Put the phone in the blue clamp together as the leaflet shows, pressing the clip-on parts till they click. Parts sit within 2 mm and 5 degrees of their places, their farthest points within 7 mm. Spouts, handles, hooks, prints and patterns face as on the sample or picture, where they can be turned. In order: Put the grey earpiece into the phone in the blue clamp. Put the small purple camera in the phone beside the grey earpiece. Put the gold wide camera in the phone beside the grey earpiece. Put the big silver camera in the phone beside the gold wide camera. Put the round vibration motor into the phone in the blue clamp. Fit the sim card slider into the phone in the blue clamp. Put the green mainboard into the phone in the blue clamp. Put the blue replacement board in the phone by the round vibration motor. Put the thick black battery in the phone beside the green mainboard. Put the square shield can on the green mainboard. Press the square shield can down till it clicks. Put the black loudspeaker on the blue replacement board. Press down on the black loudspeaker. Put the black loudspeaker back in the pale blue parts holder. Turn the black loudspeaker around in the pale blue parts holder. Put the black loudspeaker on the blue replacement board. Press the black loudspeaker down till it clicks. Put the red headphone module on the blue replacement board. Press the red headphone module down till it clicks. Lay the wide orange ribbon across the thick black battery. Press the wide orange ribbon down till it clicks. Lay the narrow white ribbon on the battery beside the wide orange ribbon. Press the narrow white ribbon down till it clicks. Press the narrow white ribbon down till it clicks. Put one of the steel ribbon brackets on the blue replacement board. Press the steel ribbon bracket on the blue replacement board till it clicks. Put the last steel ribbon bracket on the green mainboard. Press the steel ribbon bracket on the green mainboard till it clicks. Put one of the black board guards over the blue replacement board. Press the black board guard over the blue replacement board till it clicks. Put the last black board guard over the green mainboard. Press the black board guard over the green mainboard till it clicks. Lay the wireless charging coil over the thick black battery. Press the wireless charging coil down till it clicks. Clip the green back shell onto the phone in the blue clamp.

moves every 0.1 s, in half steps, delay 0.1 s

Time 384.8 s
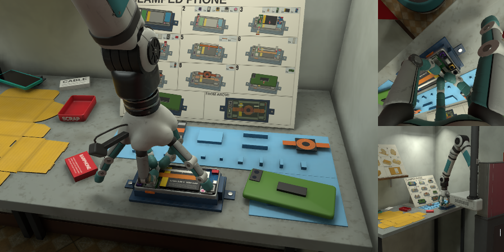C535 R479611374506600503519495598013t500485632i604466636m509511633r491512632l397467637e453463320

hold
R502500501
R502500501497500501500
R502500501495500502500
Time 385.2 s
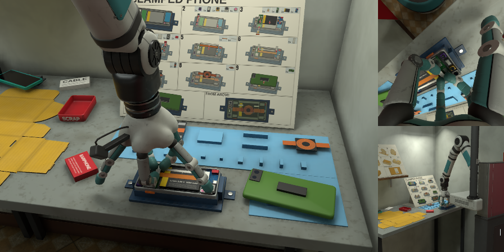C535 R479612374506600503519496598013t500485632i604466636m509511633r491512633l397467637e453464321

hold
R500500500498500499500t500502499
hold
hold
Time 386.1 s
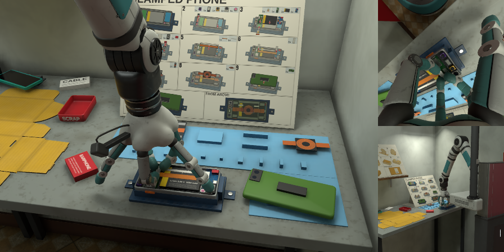C535 R479612375506600500519499598017t500483633i607465634m510512632r490513632l393465634e454465322

Rt500495500m504506501
hold
hold
hold
R501492498
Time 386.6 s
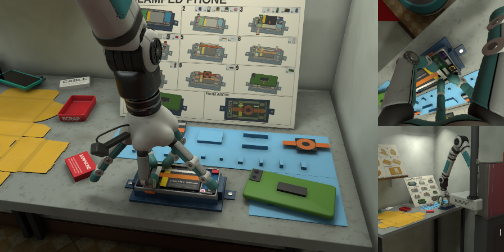C535 R479612375506600500519499598029t500478632i612463629m513518633r487518632l387463629e453465322

R501478498
R503470504
R504468514501498503500
R507474529500498504500
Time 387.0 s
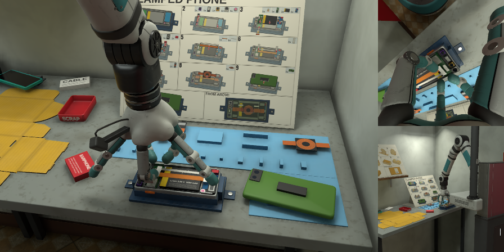C535 R480608375506600500519498598029t500478632i612463629m513518633r487518632l387463629e453463320

R511484547499500506500
R511492551499500506500
R507494542499500506500
R505496525
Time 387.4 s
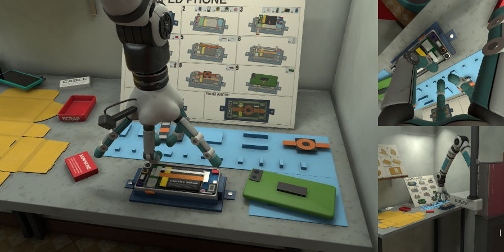C535 R481605384502600500519500598029t500478632i612463629m513518633r487518632l387463629e454465322

R504496509502500501500
R501498498
hold
hold
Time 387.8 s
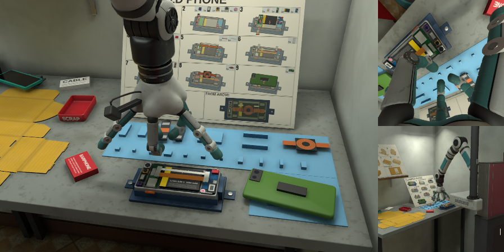C535 R482604387500600500519500598029t500478632i612463629m513518633r487518632l387463629e455466324

hold
R501500498t500496500m502503500r498503500
R501502498t500493500m504506500r496506500
R501504498t500490501m506508501r494508501
R501504498t500489505m506509505r494509505
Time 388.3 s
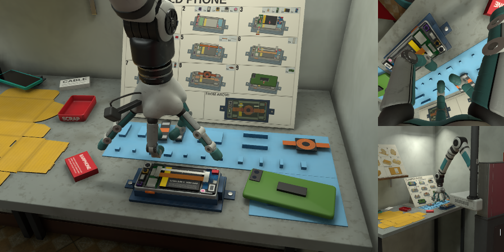C535 R482605388500600500519500598038t500473633i612463629m516521633r484522632l387463629e455467324

R501502498t500490508m507510509r493509509
R501502498t500489511m505507509r494508511
R501502498t500490509m506509509r495507508
R499504497r496506506
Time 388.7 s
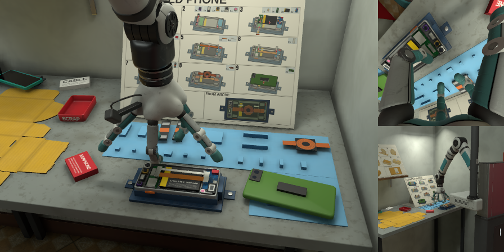C535 R482606388500600500519500598065t500459643i612463629m523532642r476533643l387463629e455467325

R499504497
R502504496m501501501
R502506496
R501510498
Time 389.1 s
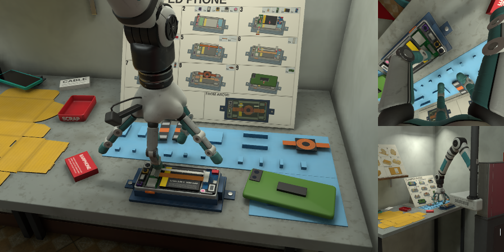C535 R482607387500600500519500598076t500454646i612463629m527537647r473538647l387463629e455468326

R499514497
R499516497
R501520498t500500501
R501526498
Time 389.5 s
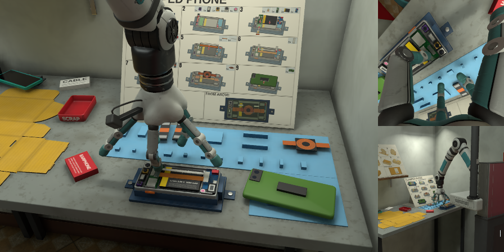C535 R482609387500600499519501598076t500455645i612463629m527537647r473538647l387463629e456469327

R501532498
R501536498t500499502
R500536500t500499503
Rt500498504
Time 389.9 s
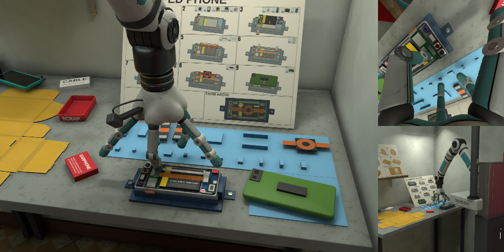C535 R482609387500600496519504598076t500455644i612463629m527537647r473538647l387463629e456470328

hold
Rt500498504
Rt500498504
hold
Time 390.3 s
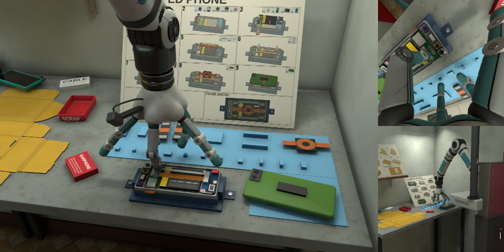C535 R482609387500600494519506598076t500455646i612463629m527537647r473538647l387463629e456471329

Rt500498504
hold
R499534497
R499526497t500497503
R499514497
R499500497
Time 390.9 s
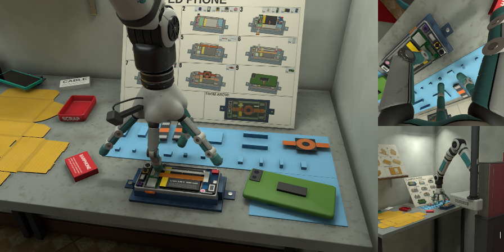C535 R482608388500600495519505598076t500455648i612463629m527537647r473538647l387463629e456470329

R500488496
R502480501
R502476508t500500499
R502482517t500502497
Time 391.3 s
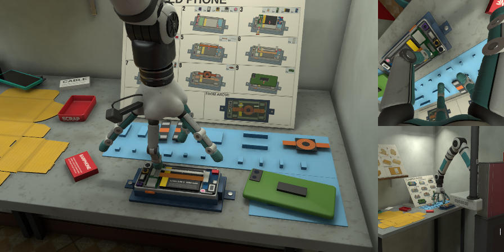C535 R482605389500600499519501598078t500452649i612463629m527537647r473538647l387463629e455468325

R505488525
R504494518
R503498504
hold
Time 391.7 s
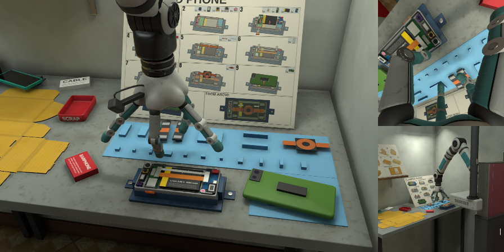C535 R483604393500600500519500598076t500454647i612463629m527537647r473538647l387463629e455468326

hold
hold
R506500514502500501500t500502500m499499500r501498500
R512502533503498504500t500505496m497496496r503496496
